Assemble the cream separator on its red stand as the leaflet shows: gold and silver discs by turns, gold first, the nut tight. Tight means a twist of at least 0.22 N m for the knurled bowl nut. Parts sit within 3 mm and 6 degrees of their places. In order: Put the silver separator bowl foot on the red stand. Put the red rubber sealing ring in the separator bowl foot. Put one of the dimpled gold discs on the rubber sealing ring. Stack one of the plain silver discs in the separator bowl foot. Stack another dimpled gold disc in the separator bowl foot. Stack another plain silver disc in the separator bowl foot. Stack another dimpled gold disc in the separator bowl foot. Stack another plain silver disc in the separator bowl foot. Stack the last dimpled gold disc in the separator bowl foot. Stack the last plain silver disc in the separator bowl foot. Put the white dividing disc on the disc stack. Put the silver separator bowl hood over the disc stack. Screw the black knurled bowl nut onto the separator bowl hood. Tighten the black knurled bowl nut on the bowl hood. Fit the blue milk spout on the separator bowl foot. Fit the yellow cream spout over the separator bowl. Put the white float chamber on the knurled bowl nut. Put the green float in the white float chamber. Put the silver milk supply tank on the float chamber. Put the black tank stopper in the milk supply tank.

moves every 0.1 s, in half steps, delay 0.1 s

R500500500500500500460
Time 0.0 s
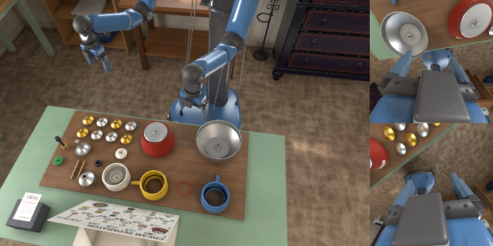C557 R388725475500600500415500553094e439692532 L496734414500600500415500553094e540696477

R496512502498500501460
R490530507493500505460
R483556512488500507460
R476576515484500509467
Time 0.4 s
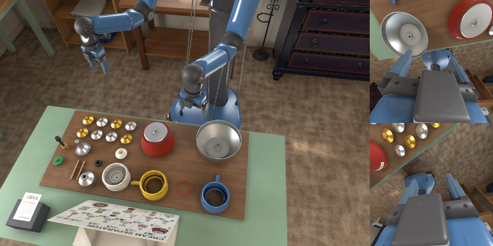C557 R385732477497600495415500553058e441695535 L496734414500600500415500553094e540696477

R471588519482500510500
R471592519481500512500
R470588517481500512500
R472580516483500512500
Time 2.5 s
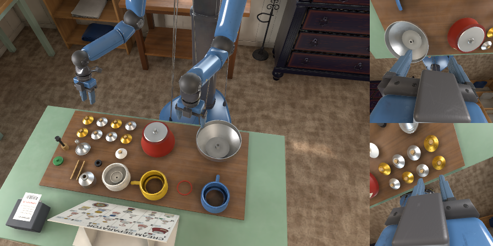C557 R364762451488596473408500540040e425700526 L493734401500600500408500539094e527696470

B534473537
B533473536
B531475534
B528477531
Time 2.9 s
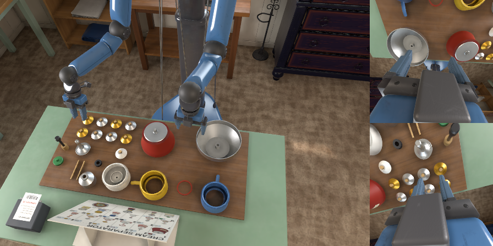C557 R359762426492596472404500529040e411700507 L493734391500600500404500528094e519696464

B525479527
B521483523
B516487518
B512490513
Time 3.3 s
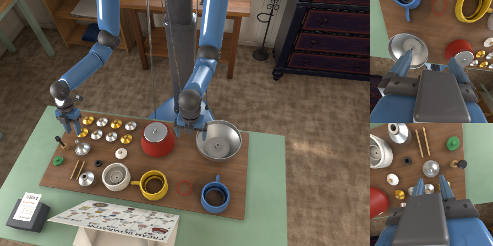C557 R357763407494596471402500521040e401700492 L493734384500600500402500520094e513696459

B507494507
hold
hold
R504512505
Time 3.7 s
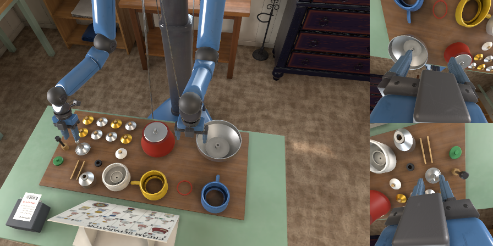C557 R356763401495596471402500518040e399700488 L493734381500600500402500518094e511696457

R504528505
R502528504
R501520502
R501510502
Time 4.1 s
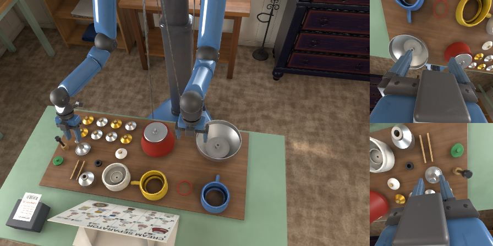C557 R357767402495596471402500518040e399700488 L494734382500600500402500518094e511696457

hold
hold
hold
hold
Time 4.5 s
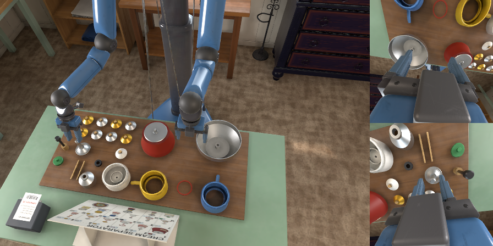C557 R357768402495596471402500518040e399700488 L493734382500600500402500518094e511696457

R497518499500498500500
R497536497
R497546497
R499550498
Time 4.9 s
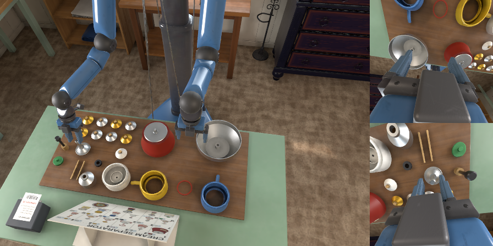C557 R357772402495596471401500517040e398700487 L494734382500600500402500518094e511696457

R501538502
R501520502
R500508500
hold
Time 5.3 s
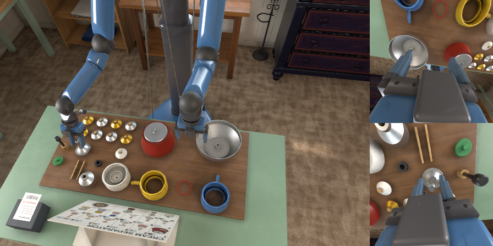C557 R357781402495596471401500517040e397699485 L493734382500600500402500518094e511696457

hold
hold
hold
R501500502500500500460
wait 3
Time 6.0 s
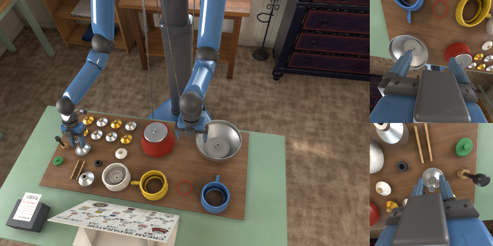C557 R357781402495596471401500517036e397699485 L493734382500600500402500518094e511696457

hold
hold
R500486500
R500466500
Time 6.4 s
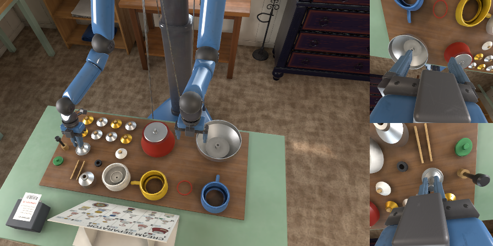C557 R357781402495596471401500517015e397699485 L493734382500600500402500518094e511696457

R509442500
R528422503
R553422505
R577438506
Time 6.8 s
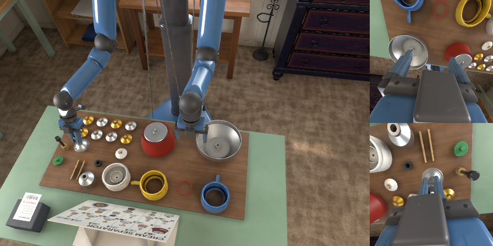C557 R360769402495596471402500517015e400700489 L493734382500600500402500518094e511696457

R590450506
R594456509
R595460508
R595464508
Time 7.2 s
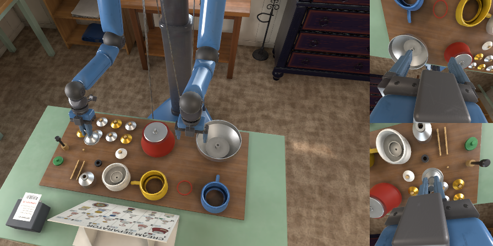C557 R378757404495596471402500517015e408703497 L494734382500600500402500518094e511696457

R598466509
R599468511
R601474511
R601480511
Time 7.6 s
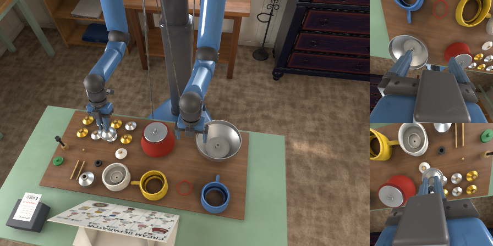C557 R400749406495596471402500517015e412704502 L493734382500600500402500518094e511696457

R603484512
R603490512
R603496512
R603498512
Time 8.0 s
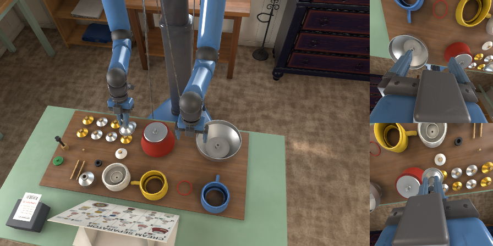C557 R422746409494596471402500517015e415704504 L493734382500600500402500518094e511696457

R599500511
R594506509
R573508507
R546506506
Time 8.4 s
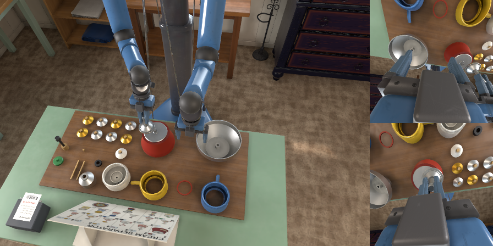C557 R444747411494595471402500517015e418704502 L493734382500600500402500518094e511696457

R523502503
R507500501
hold
hold
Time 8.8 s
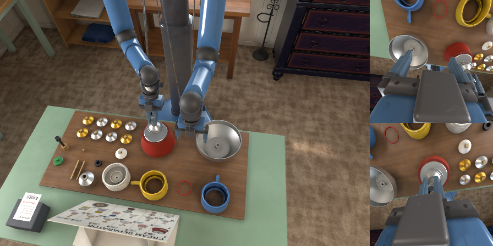C557 R451748412495596471402500517015e420704501 L494734382500600500402500518094e511696457

hold
hold
R499504503
R497510503500502500500
R496514502
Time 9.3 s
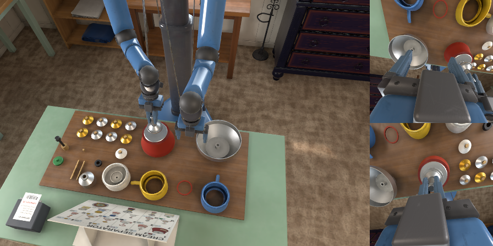C557 R450748412495596471401500517015e420704501 L494734382500600500402500518094e511696457

R498516501
R500516500
R500514500
hold
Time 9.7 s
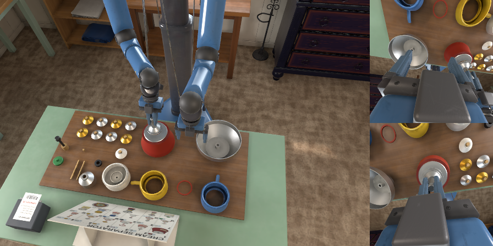C557 R450753412495596471402500518015e419704501 L493734382500600500402500518094e511696457

R501500502
hold
hold
R500502500500500500514 L500500500500500500490
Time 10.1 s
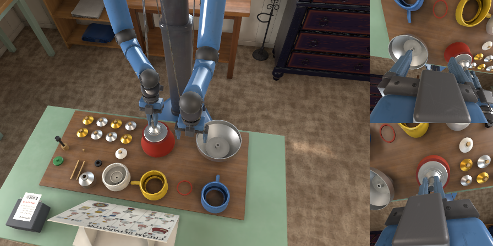C557 R450753412495595471402500518015e419704502 L493734382500600500402500518094e511696457

R500502500500500500513
hold
R500500500
hold
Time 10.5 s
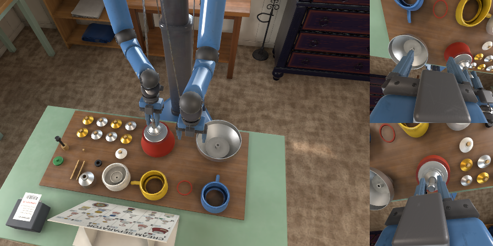C557 R450753412495595471402500518029e419704502 L494734382500600500402500518084e511696457

hold
R500486500 L495502489
R500464500 L489508470
R498436501 L480514445
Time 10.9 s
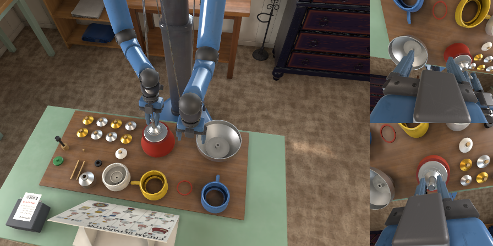C557 R450751412495595471402500518028e419704501 L493735380500600500402500518084e511696456

R495412504 L474520420
R480410515500504500500 L470524411
R457422536500508500500 L470524413
R439442555498510501500 L476518430
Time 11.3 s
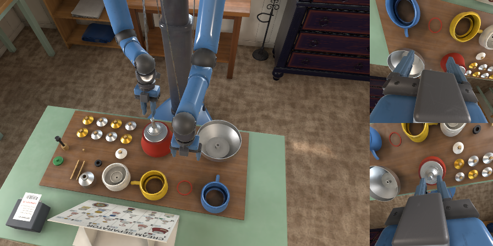C557 R447733415494595470402501520028e420704500 L487740363500600501402500518084e507687442

R428466569498512501500 L483508455
R422486576499512503500 L491502480
R420500577499512503500 L498500495
R421508574498514501500 L500500500
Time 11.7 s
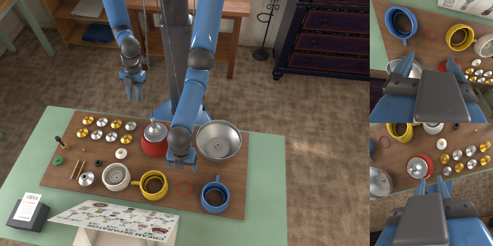C557 R431726429491595469404500528028e414705513 L484742354500600501402500518084e503677431

R421512574498514501500
R422514571497512503500
R426516565497512503500
R442514552499510503500
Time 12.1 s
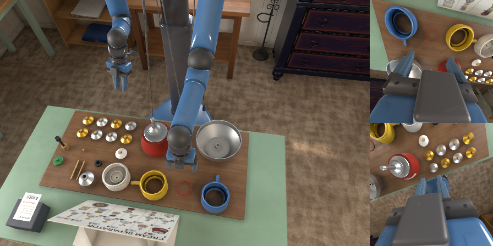C557 R413729445488594469407500537028e410702535 L484742354500600500402500518084e503677431

R462508534500508500500
R481504517
R493502505
R500500500499500503500
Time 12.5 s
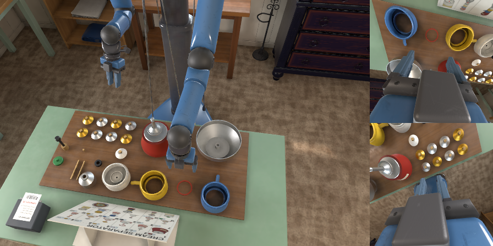C557 R406731452487594469409501541028e413699546 L484742354500600500402500518084e503677431

R500500500
hold
R499502503 L501500502
R500510500e501510497 L500508500e500510500
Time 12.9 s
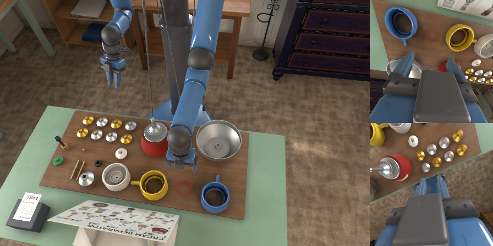C557 R406731452486594468409500541028e413699547 L484742354500600500402500518084e503677431

R500520500e500524496 L500520500e500522500
R500530500e501534497 L500530500e501534502
R500540500e500538500 L500540500e500540500
R500548500e500540500 L500548500e500540500
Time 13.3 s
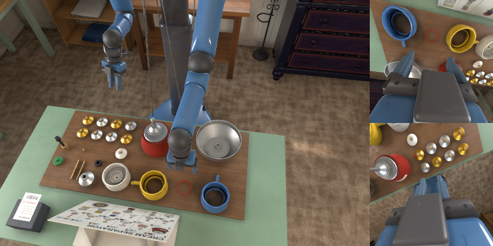C557 R406737452486594468409500541028e413703547 L484748354500600500402500518084e503681431

R500552500e501540502 L500552500e499540498
R500546500e500540500 L500544500e500540500
R501540502e500540500 L500540500e500542500
R501538502e499542498 L500540500e500542500
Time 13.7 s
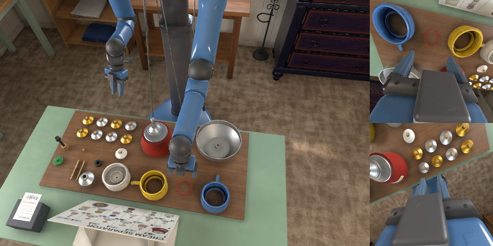C557 R406749452486594468409500541028e413714547 L484760354500600500402500518084e503693431

R500540500e501542497 L500540500e501542502
R499540498e501542497 L500540500e501542502
R500540500e501542497 L500542500e501542502
R501542502e500542500 L500542500e500542500
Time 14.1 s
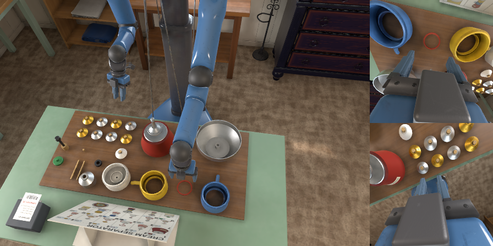C557 R406757452486594468409500541028e413722547 L484768354500600500402500518084e503700431

R500540500e499542498 L500540500e500542500
R500542500e501542497 L500542500e501542502
R500542500e500542500 L500540500e501544502
R501542502e500542500 L500540500e501544502
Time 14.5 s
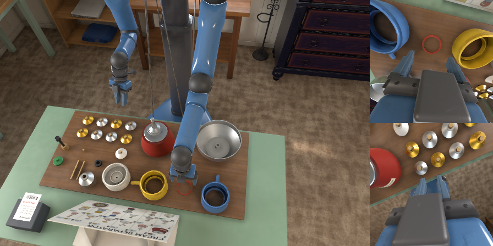C557 R406766452486594468409500541028e413731547 L484778354500600500402500518084e503709431

R500542500e499542498 L500542500e501544502
R500542500e501542497 L501544502e501542502
R500540500e501542497 L501540502e501542502
R500534500e501542497 L500534500e501542502
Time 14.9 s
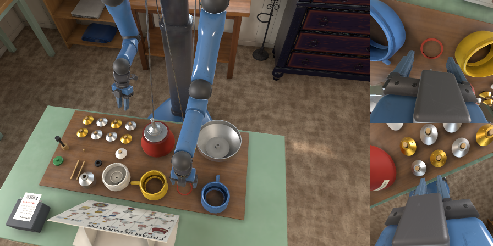C557 R406776452486594469409500541028e413741547 L484787354500600500402500518084e503719431

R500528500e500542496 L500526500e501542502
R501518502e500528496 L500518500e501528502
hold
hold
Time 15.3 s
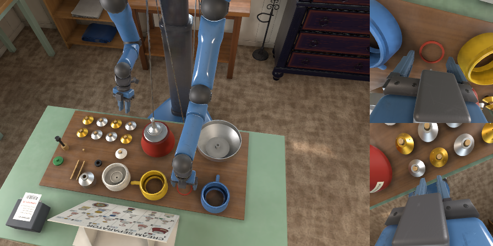C557 R406781452486594469409500541028e413749547 L484792354500600500402500518084e504727431

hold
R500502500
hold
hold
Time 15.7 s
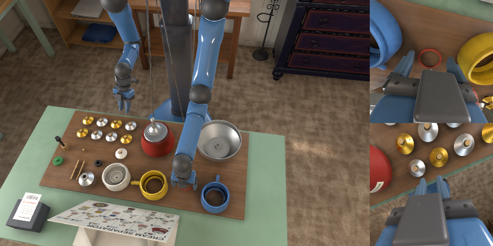C557 R406781452486594468409500541028e413749547 L484792354500600500402500518084e504727431

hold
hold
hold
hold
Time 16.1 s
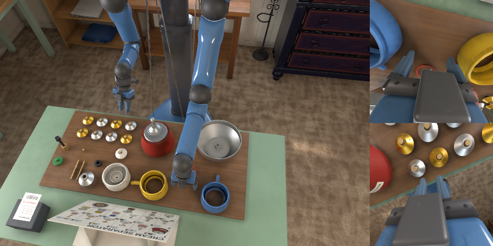C557 R406781452486594468409500541028e413749547 L484792354500600500402500518084e504727431

hold
L505500515
L509500535
L514500557
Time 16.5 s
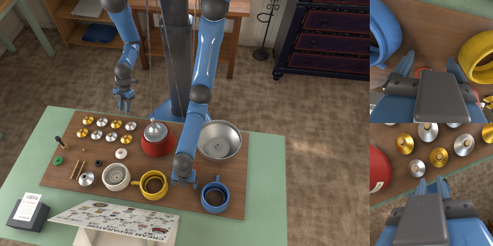C557 R406781452486594468409500541028e413749547 L485792356500600500402500518084e504729432

L517500569
L517502569
L515502559
L511502541
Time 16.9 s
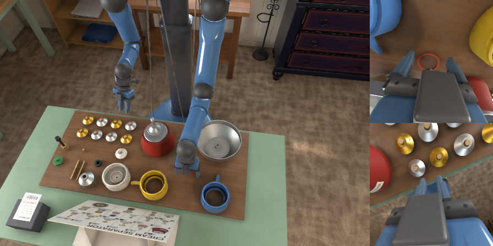C557 R406781452486594468409500541028e413749547 L488792370500600500402500518084e507740446

L506502524
hold
L501500502
hold
